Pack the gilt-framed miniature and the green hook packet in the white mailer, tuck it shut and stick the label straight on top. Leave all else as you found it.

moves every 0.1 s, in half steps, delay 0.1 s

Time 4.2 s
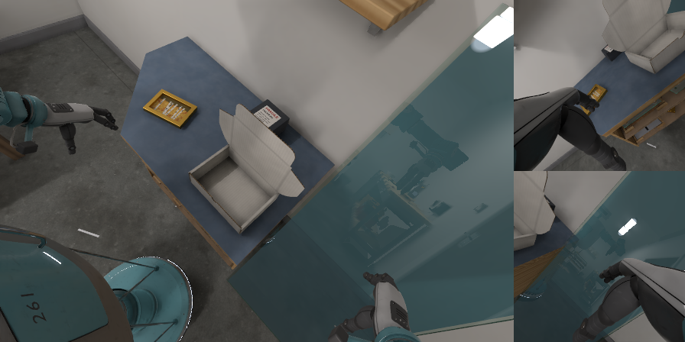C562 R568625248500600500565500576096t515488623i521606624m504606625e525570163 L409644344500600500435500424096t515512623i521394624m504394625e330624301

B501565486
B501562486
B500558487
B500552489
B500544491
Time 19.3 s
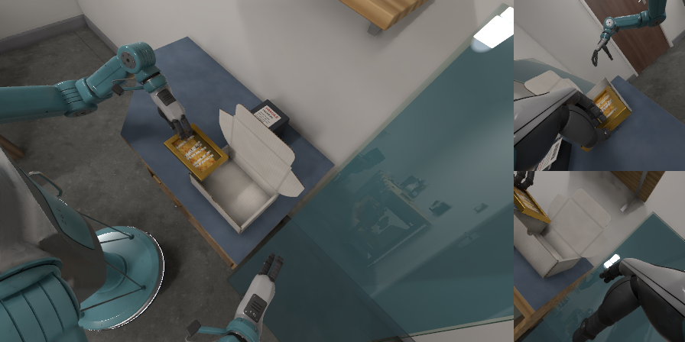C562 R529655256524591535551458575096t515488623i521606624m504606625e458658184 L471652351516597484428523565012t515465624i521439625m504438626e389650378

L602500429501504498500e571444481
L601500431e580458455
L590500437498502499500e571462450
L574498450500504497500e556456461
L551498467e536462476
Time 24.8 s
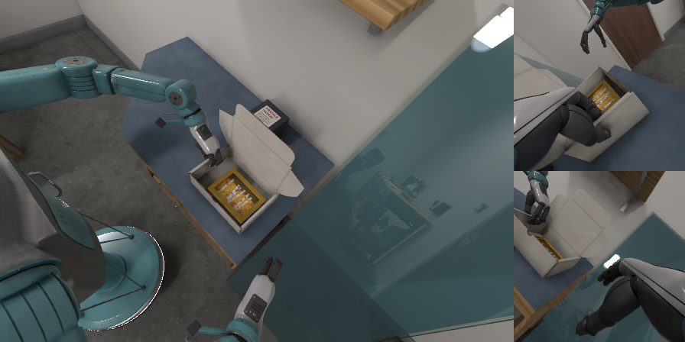C562 R529654256524591535551458575083t515499625i521596626m504597625e458658184 L489669343510599490429514569008t515465625i521443626m504443626e400631379

Rt500504500i500496500m500496500 Lt501488495i499507496m500503497
Rt500496499i500501499m500499500 Lt502484494i499510496m500505497
Rm500501500 Lt501486495
Rm500502500 Lm500505498
Rm500501500
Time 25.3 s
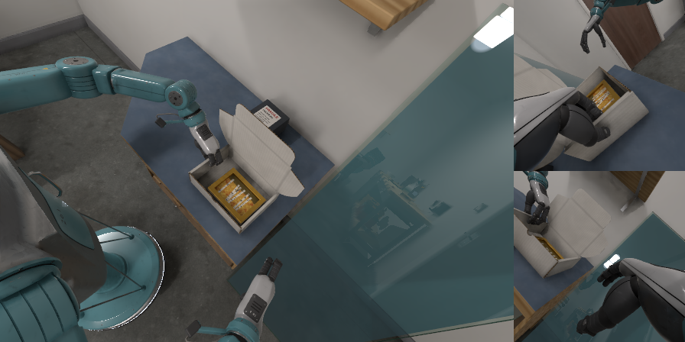C562 R529654256524591535551458575081t515499624i521595625m504595625e458658184 L489669343510599490429514569005t515463624i521443625m504443625e399631379

hold
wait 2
R500500503502498501500 L496498502
R502502510500496503500 L491498508
R505506522499492504500 L480500520
R509508536496486507500 L469500531
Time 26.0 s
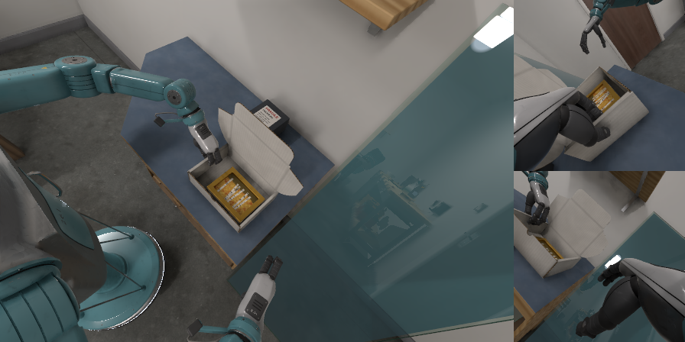C562 R529655258521591535549459577083t515498624i521595625m504596625e460657184 L487669345510599490429514569005t515463624i521444625m504443625e397631381

R509510545495482509500 L459500539e460500532
R510510550495482509500 L457500542e457498532
R511510552497482510500 L455498543
R511510552497480510500 L454498545
R510510550495480509500 L455500543
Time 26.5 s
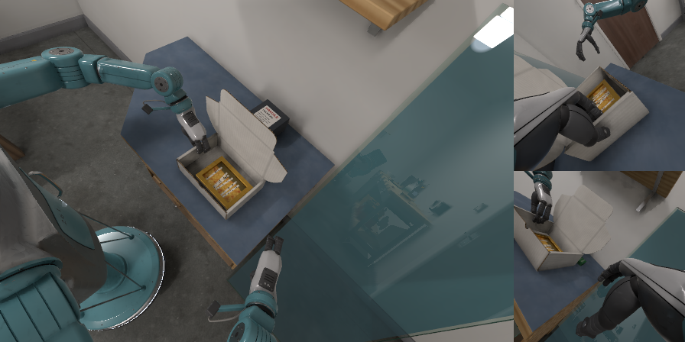C562 R531658271506594534538466586083t515498624i521595625m504596625e475649187 L476669356511599491429514569005t515463624i521444625m504443625e386632389

R510510550495480509500 L455500543
R511512552497480510500 L455500543
R510512553497482510500 L455500543
R510510553497482510500 L454500545
R511510549497482510500 L454498545
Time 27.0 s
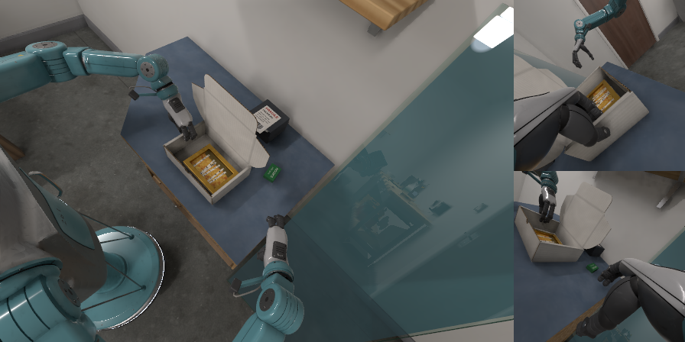C562 R533661283493595530526473593083t515498624i521595625m504596625e487639191 L465669367510599490429514569005t515463624i521444625m504443625e376633393

R512512547497482510500 L455500543e457492513
R511514552497482510500 L454500542
R509512552496482507500 L457498542
R508508546496484507500 L462500539
R507506535498486506500 L471500528
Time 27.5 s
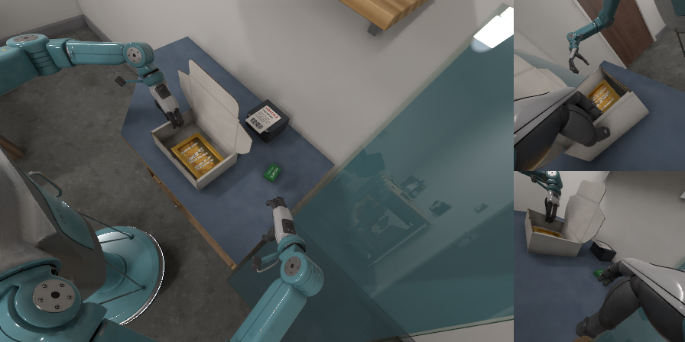C562 R536664297479595524512479597083t515498624i521595625m504596625e500641211 L453669379511599490429514569005t515463624i521444625m504443625e363632396

R503504524499490504500 L480500520
R501502514499496502500 L489498509
hold
hold
L500500500
hold
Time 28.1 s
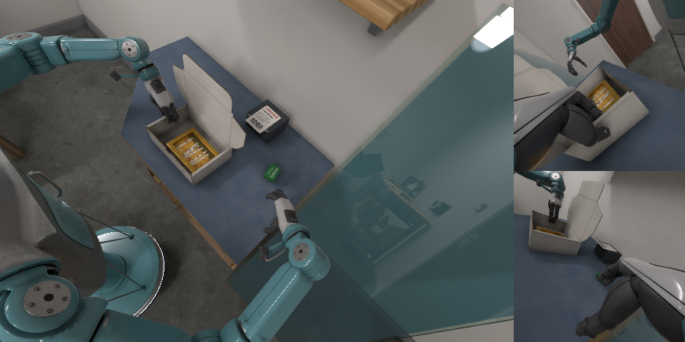C562 R537665300476595522508480598083t515498624i521595625m504596625e501642217 L450669382510599490429514569005t515463624i521444625m504443625e360632397

R502500507498502499500 Lt500493498i500505498m500503499
R502502520497506497500 L500498500t499500500i500501500m500501500
R502502535495512496500 Lt500501500i500499500m500499500
R502502544491514495500 L500496500t500501500i500498500m500498500
R503500549491516495500 L500488500t500502500i500498500m500497500
R503502549492518494500 L500474500t500502500i500497500m500497500
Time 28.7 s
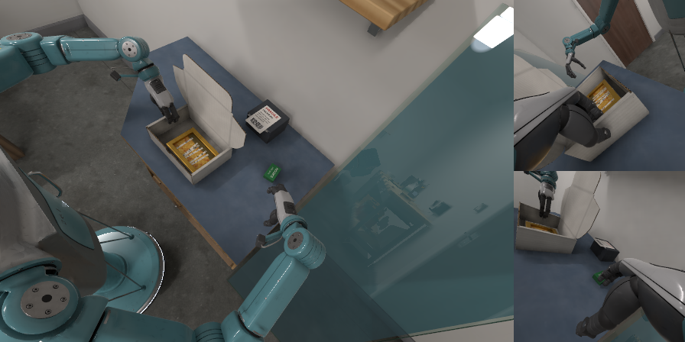C562 R537665307480596519514483598083t515498624i521595625m504596625e503642221 L450669382510599490429514569009t515465624i521442625m504442625e360632397

R503504549491518492500 L499460502t500509500i500491500m500492500
R503502549491516492500 L496448502499498502500i500490500m500491500
R503502549492516494500 L485448508493488502500t501507500
R503502549492516494500 L470458519486476501500
R503502549491516492500 L457472529477464502500e431488507
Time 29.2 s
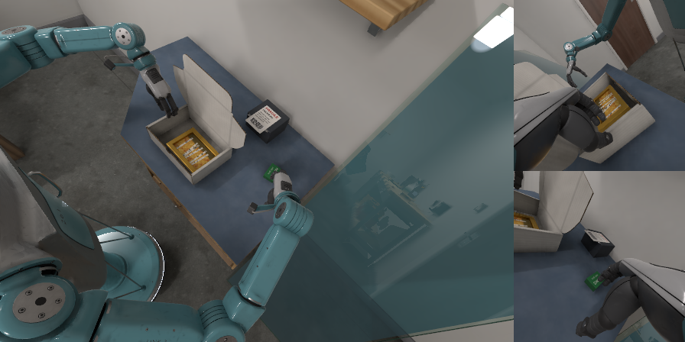C562 R539666321488598513530491595083t515498624i521595625m504596625e505642234 L448657383510599488425516564028t515474624i521431625m504431625e356627398

R503502549491516492500 L447480534472456502500t500501500
R504504548492516494500 L443482536472454502500
R504504548492516494500 L441484536472452502500
R505508546491516495500 L441482536472452502500
R507510545491516495500 L441484536472452502500
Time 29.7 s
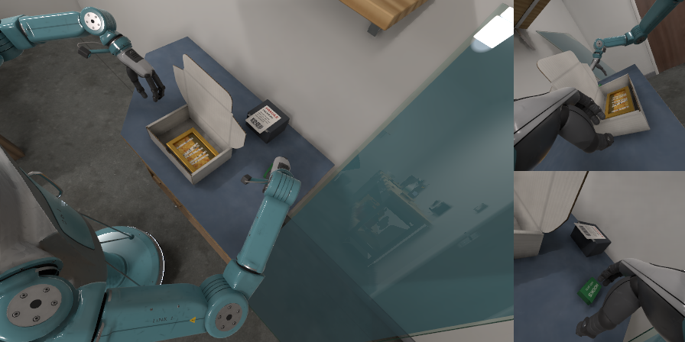C562 R540667332495600507542496591083t515498624i521595625m504596625e505642244 L435652391516594471407524529030t515475624i521431625m504431625e338626398

R510514540492514494500 L445484534472456502500
R513518532494512495500 L447486531475458502500
R513518522495508496500 L458488525480466502500
R511512515498506496500 L470492517486478501500
R506508508 L484496510492488501500
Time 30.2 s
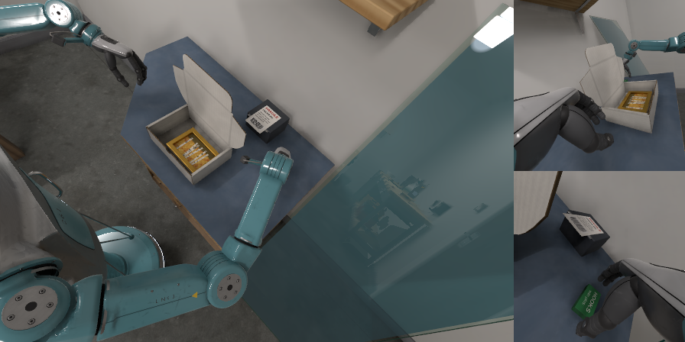C562 R543671342499600500552500585083t515498624i521595625m504596625e504641257 L421647399529586458404524483030t515475624i521431625m504431625e317620392

hold
hold
L501500498500500500500
hold
L500500500
R500506500t500506500i500493500m500494500
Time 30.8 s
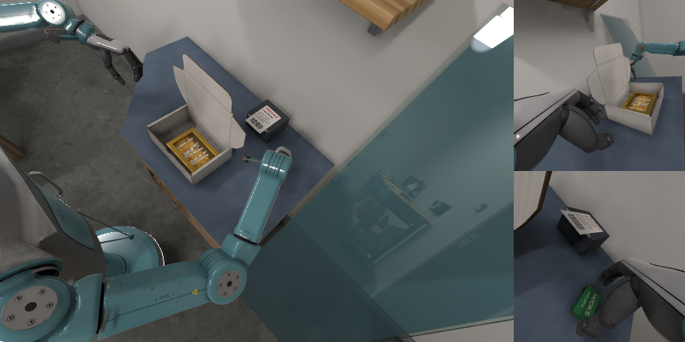C562 R544672343500600500553500585083t515498624i521595625m504596625e504641257 L420647400530585457405523479030t515475624i521431625m504431625e316620391

R500514500t500512500i500487500m500489500
R500522500t500512500i500486500m500488500
R498526499t500512500i500487500m500488500
R498526499t500511500i500494500m500488500
R498520499t500509500i500500501m500495500
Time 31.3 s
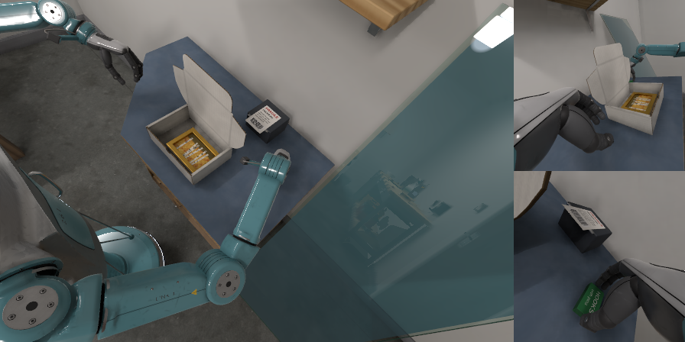C562 R544676343500600501553499585055t515511624i521580625m504582625e503643257 L420647400530585457405523479030t515475624i521431625m504431625e316620391

R498520499t500501500i500499500m500501500
Rt500506500i500495500m500499499
Ri500492499
Rt501509499m500497499
Rt501510499i500492499
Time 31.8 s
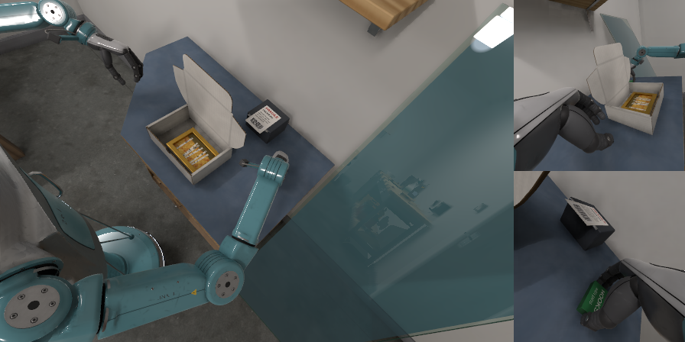C562 R543678342500600501553499585056t515510625i521581625m504582625e503644256 L420647400530585457405523479030t515475624i521431625m504431625e316620391

Rt501511499m500497499
R500502500t501512499i500491499
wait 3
R500484500
R500464500
R500428500500500500500
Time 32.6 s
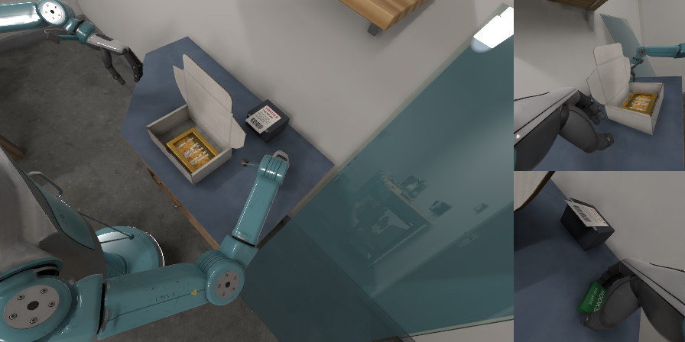C562 R543675342500600500553500585055t515510624i521580625m504581625e503643257 L420647400530585457405523479030t515475624i521431625m504431625e316620391

R497406497e518454507
R482398493500502500500
R463412485
R431442470499504502500
R404472458499506502500
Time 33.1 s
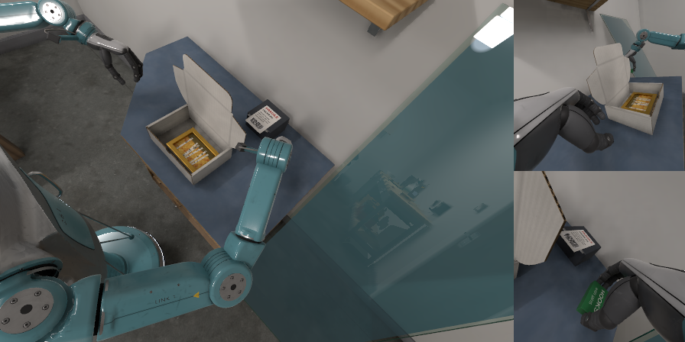C562 R535653339500600500555500584055t515510624i521580625m504581625e507635254 L420647400530585457405523479030t515475624i521431625m504431625e316620391

R387492451500508500500
R381498449500508500500t502513499i499491499m500496500
R380502456499506502500
R383502471497506503500
R387502507497508503500e491506545
